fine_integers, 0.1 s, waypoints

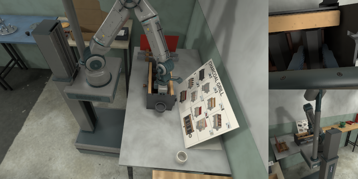R 455 -84 86, 2 -7 -100, 4 -100 7, 35. Base. Camera 373 -680 857, -8 63 -77, 99 12 0
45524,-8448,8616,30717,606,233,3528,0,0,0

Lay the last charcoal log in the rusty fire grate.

45526,-8440,8654,30722,381,154,4528,-17,2,-2
